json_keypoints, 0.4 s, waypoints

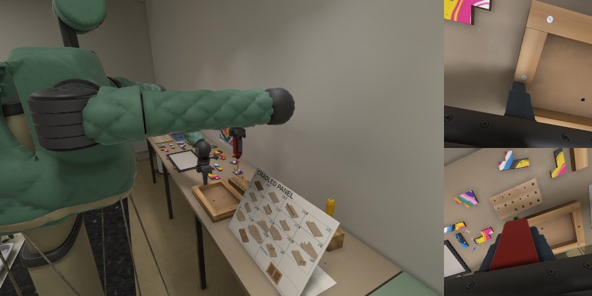R 684 297 1053, 0 1 -100, 2 -100 -1, 42. L 502 347 851, 0 1 -100, 15 -99 -1, 0. Base. Camera 250 -824 1515, 27 89 -36, 95 -31 -3
{"right": {"points": [684.3, 295.9, 1172.9, 683.7, 327.5, 1053.1, 685.2, 265.7, 1052.7]}, "left": {"points": [501.9, 345.9, 970.5, 503.7, 336.8, 850.4, 500.7, 356.5, 850.6]}, "base": [0.0, 0.0, 0.000]}

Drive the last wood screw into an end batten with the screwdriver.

{"right": {"points": [636.0, 206.8, 1172.9, 634.7, 232.5, 1052.8, 635.9, 180.8, 1052.9]}, "left": {"points": [501.1, 346.4, 964.2, 502.7, 336.8, 844.2, 499.7, 356.8, 844.3]}, "base": [-0.1, -0.1, -0.001]}
